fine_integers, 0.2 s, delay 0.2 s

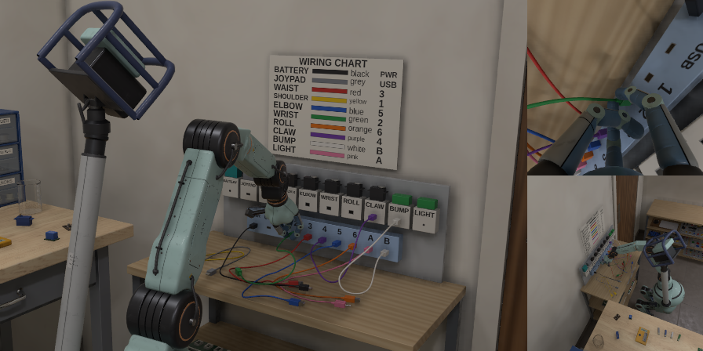R 612 68 73, 52 4 -85, 85 -4 52, 17, tips 0 28 102, 11 3 146, -11 2 146. Base. Camera -941 -800 652, 83 51 -22, 53 -85 1
61177,6774,7281,19614,19017,5971,1728,0,2818,10195,1070,262,14597,-1050,222,14585,0,0,0

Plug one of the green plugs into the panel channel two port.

62689,6737,7447,19617,19022,5963,2612,0,2811,10101,860,1592,14796,-948,1676,14794,6,0,0
